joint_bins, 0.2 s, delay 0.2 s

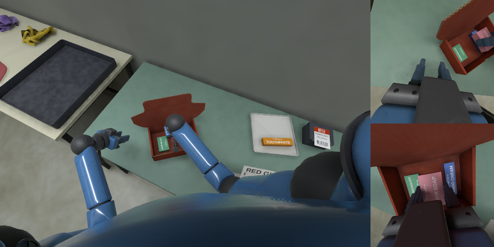R joints -26 5 92 -7 -83 25, 486 -46 109, 26 0 -97, 2 -100 1, 53. L joints 13 -4 104 30 -79 -52, 502 201 161, 45 -41 -80, -63 -77 4, 35. Torso joints 799. Base. Head -12 61. Camera 94 -14 927, 47 -10 -88, -21 -98 0

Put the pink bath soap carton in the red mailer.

128 131 103 127 150 131 129 128 128 128 128 128 128 96 128 128 128 128 128 128
